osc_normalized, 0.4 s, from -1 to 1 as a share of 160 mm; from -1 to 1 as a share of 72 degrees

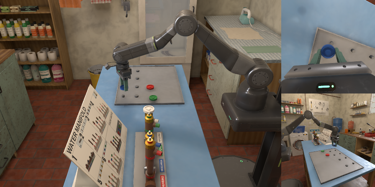R 730 -152 85, 0 0 -100, 42 -91 0, 45. Base. Camera 602 1077 791, 2 -85 -52, -100 -1 -3

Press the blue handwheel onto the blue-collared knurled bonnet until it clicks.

[-0.115, 0.549, 0.197, 0.003, -0.004, -0.062, 0.35, 0.000, 0.000, 0.000]
